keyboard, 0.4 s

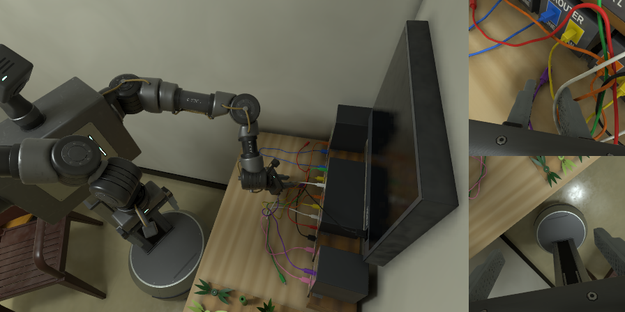R -279 617 259, 0 100 0, -66 0 -75, 110. L 96 1000 576, 71 64 29, 38 0 -93, 28. Base. Camera 1084, -11 80 59, 99 13 0

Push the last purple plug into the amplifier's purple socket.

L> d5 f20 w9 q1 x1
